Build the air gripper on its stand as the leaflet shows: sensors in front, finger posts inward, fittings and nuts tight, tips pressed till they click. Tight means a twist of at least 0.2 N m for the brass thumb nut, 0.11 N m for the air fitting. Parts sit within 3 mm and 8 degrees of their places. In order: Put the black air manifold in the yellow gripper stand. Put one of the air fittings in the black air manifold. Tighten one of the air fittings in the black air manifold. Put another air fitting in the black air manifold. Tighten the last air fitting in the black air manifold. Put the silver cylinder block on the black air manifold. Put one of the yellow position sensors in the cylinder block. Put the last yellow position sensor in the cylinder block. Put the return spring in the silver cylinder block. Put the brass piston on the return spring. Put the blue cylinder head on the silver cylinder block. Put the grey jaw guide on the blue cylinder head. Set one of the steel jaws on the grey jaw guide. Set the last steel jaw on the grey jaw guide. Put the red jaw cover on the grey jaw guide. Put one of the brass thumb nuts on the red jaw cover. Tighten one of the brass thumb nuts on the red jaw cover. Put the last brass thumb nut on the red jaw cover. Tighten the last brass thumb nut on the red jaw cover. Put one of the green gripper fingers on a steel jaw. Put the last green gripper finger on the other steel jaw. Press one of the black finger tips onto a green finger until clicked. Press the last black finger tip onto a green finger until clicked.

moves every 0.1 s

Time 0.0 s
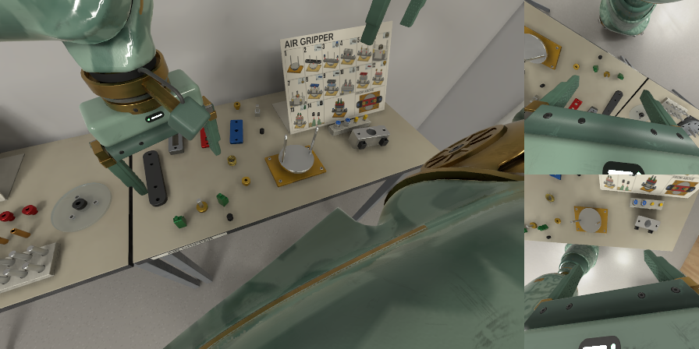C556 R556541354500600501579499561110e599485296 L470566296500600500420500439110e411505253 E463556

hold
R500496499 L500496499e504487496
R501489499e500489498 L500489499e510469491
R501482498e501482498 L501482499e513459489
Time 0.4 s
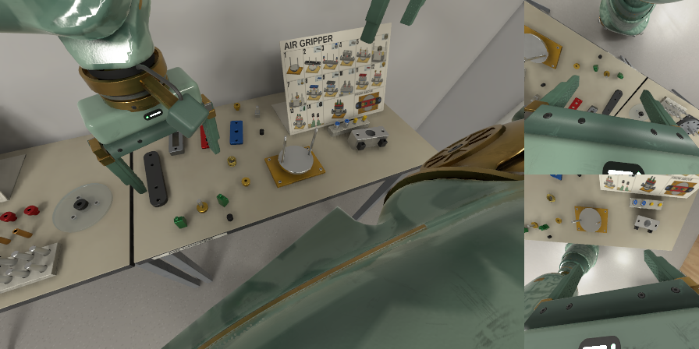C556 R556541354500600501579499561110e599485296 L469565296500600499420500439110e413502252 E463556

R501481498e501479499 L501480499e512463490
R500485500e500483501 L500485500e509472493
Re499491501 L499493500e506484496
Le503494498
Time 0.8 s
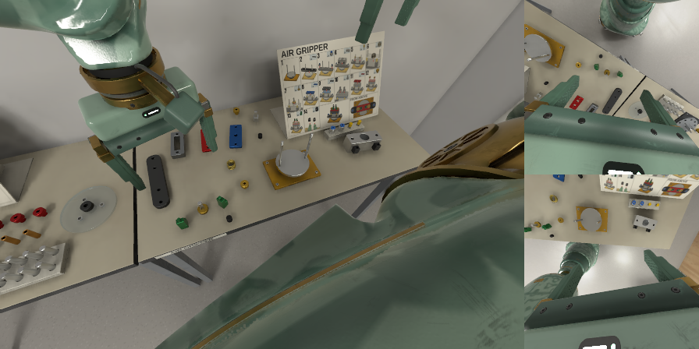C556 R554542356500600501579499561110e597484298 L468566298500600499421500439110e416495250 E463556

R499500500
L500499500
hold
hold
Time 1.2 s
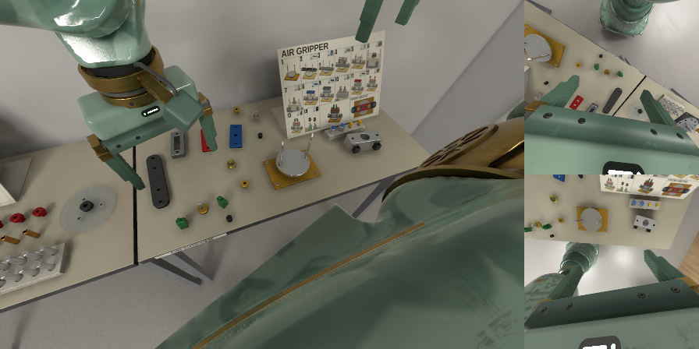C556 R554541356500600501579499561110e597484298 L468566298500600499420500439110e416495250 E463556

B501496497
B504487492
B506477485
B508469479
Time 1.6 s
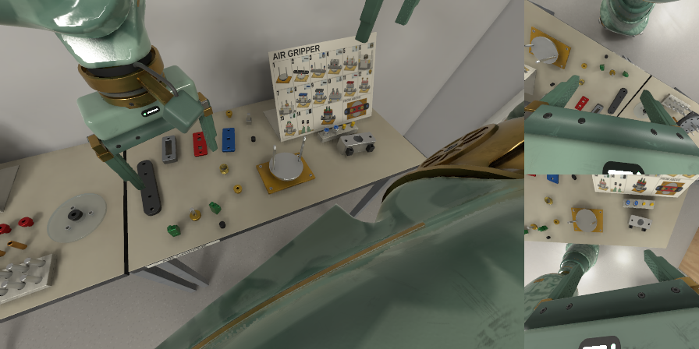C556 R554541356501600501579499561110e596484297 L468566298501600500420500439110e415495248 E463556

B511461473
B513453469
B513448465
B514445463
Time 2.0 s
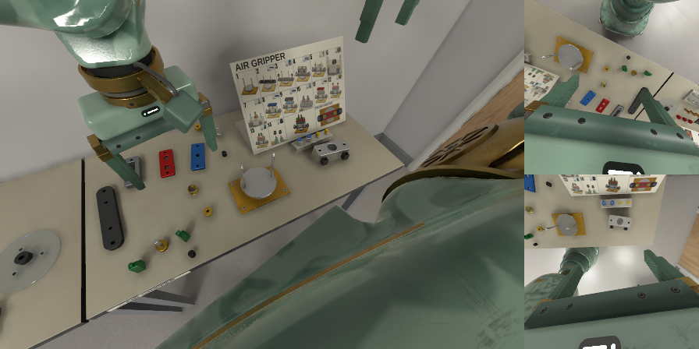C556 R554541356500600501579499561110e595484296 L468566298501600499420500439110e414495246 E463556

B515444463
B514444463
B514445464
B513450466
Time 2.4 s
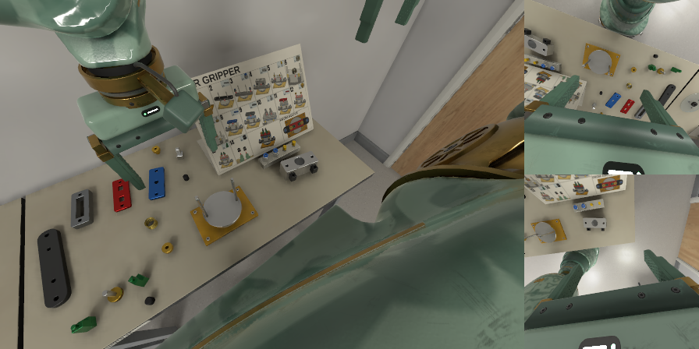C556 R554541356500600501579499561110e597484298 L468566298500600499421500439110e416495250 E463556

B512456470
B509464476
B507472482
B505482488
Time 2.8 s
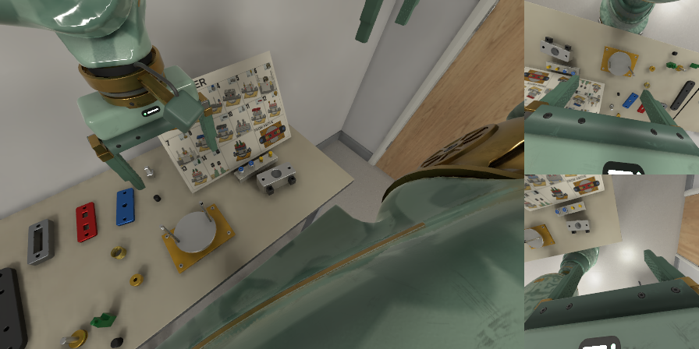C556 R554541356500600501579500561110e596484297 L468566298500600499421500439110e415495248 E463556

B503491494
hold
hold
hold
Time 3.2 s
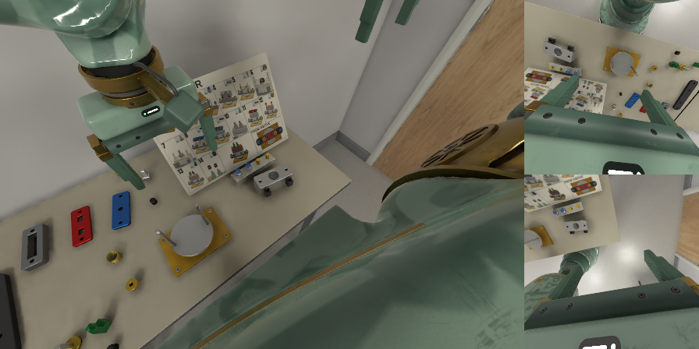C556 R554541356500600501579499561110e598484298 L468566298500600500421500439110e416495250 E463556

hold
hold
hold
hold
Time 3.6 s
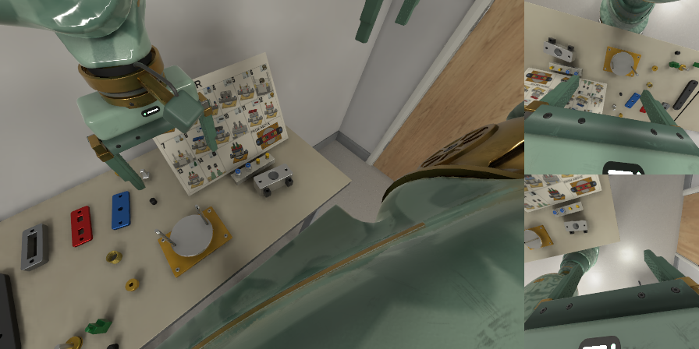C556 R554541356500600501579499561110e597484298 L468566298500600499421500439110e416495250 E463556

E507499
E529494
E561487
E592481
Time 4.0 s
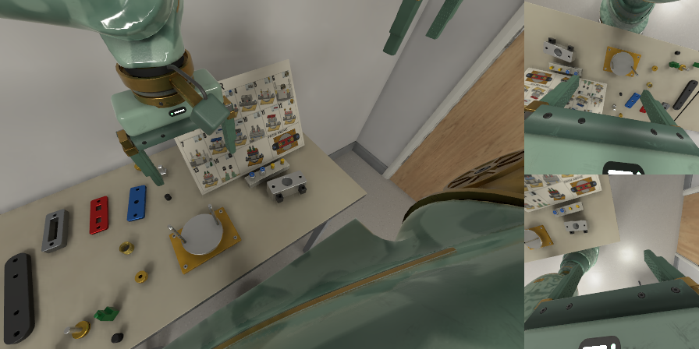C554 R572542347500600501587499549110e606484282 L478566302500600499413500452110e419495261 E471554

E611477
E612477
E593481
E559488
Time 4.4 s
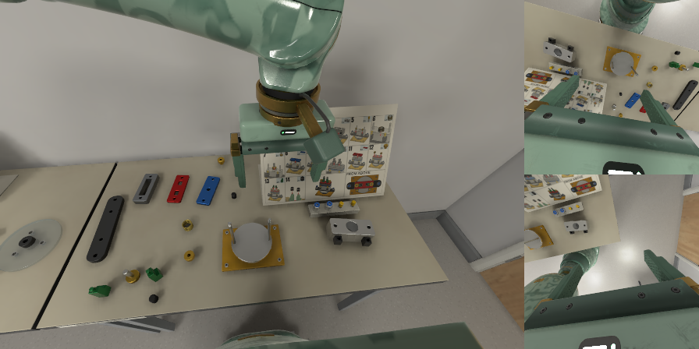C549 R611543308501600501599499510110e617486236 L507568304500600499401500490110e438497290 E494549

hold
hold
hold
hold
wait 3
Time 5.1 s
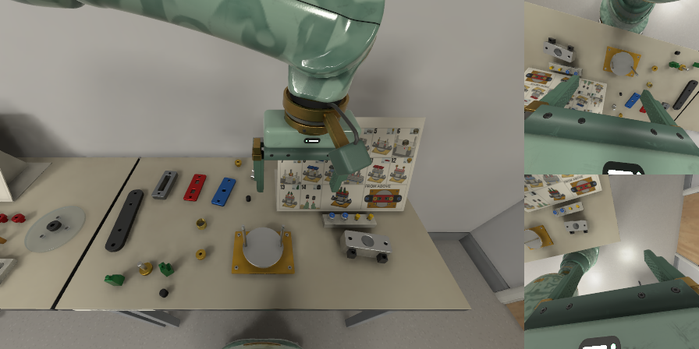C548 R618544296501600500600499500110e617486223 L515568302500600499400500500110e444497296 E500548

R501502499
R505507496500499501500
R510515493500498503500
R513523491500496505500e519524492
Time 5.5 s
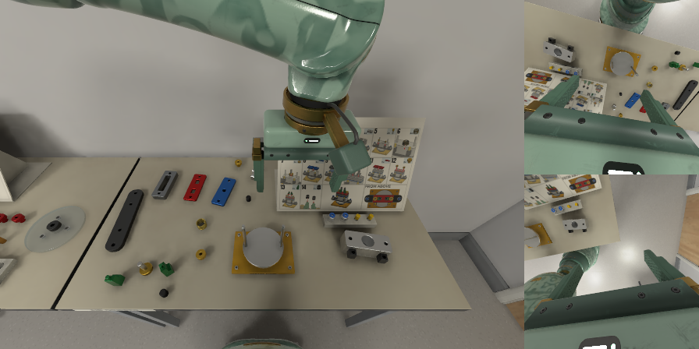C548 R621547295499600500600501502110e620489222 L515568302500600499400500500110e444497296 E500548

R513533490500494506500e524534492
R510543491500492507500e526542494
R503552494499488508500e527549499
R493557499499483508500e525554506
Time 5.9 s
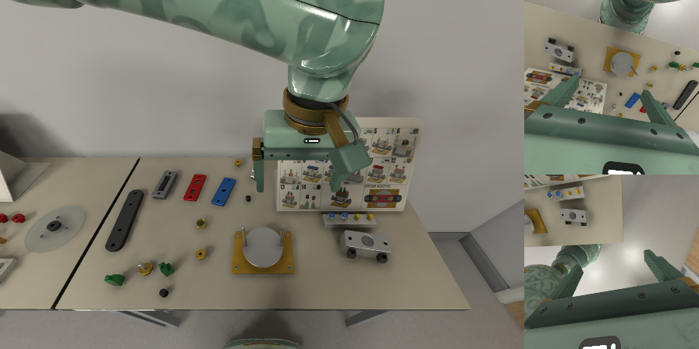C548 R625565291488599499598512514110e631507220 L515568302500600499400500500110e444497296 E500548

R482561506500479508500e522558514
R469561513500475507500e518560525
R458557519501470506500e513559534
R450550523503467504500e505553543
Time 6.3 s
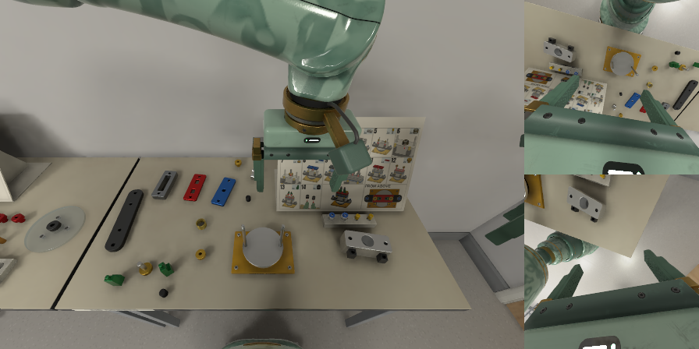C548 R613590296478597493585523548110e638532229 L515568302500600499400500500110e444497296 E500548

R444541526505465501500e499546549
R441532526506464499500e492537553
R442522527508464497500e487525554
R447515523508465495500e484515551
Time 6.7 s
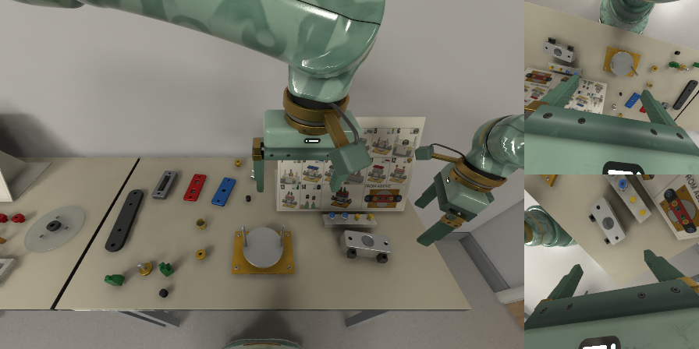C548 R589605307484598490549517586110e635548251 L515568302500600499400500500110e444497296 E500548

R453509520508468494500e482509546
R461504517508473493500e482502540
R468501513507478494500e484498532
R476499509506483495500e487497524
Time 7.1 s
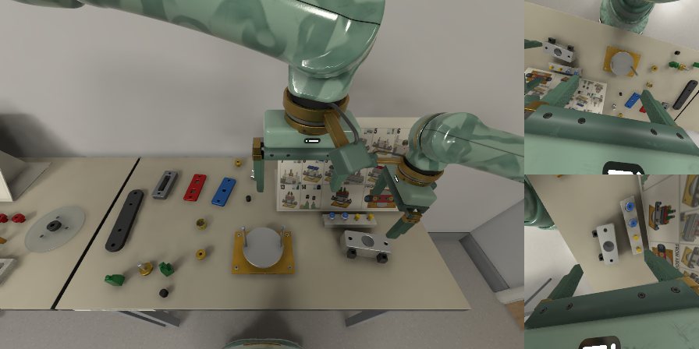C548 R571608316497600497508503600110e628550269 L515568302500600499400500500110e444497296 E500548

R485499506504488497500e491498515
R493500503502494498500e496499507
hold
hold
